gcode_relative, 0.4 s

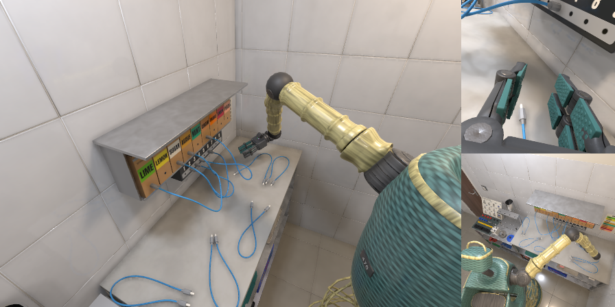R 552 -787 160, 81 48 -34, 51 -86 1, 42. Base. Camera 501 318 919, 10 -81 -57, -99 -10 -2

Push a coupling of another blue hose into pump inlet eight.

G91 G1 X-0.7 Y-18.4 Z-71.7 A0.4 B1.7 C15.0 S42.4
